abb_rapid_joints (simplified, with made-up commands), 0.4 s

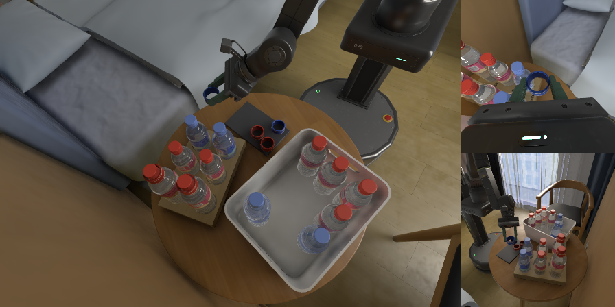R joints 30 53 99 -133 29 -26, 599 -349 908, 44 -66 -61, -84 -55 0, 46. Torso joints 483. Camera 899 -9 1450, -28 -32 -90, -54 83 -12
MoveAbsJ [29.7,53.0,98.7,-132.9,29.4,-25.7], v10, fine, tool0;
g_MoveTo 46.1;
Set_torso [483.1];

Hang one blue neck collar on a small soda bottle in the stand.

MoveAbsJ [28.9,57.3,86.0,-126.9,22.1,-36.6], v300, fine, tool0;
g_MoveTo 43.9;
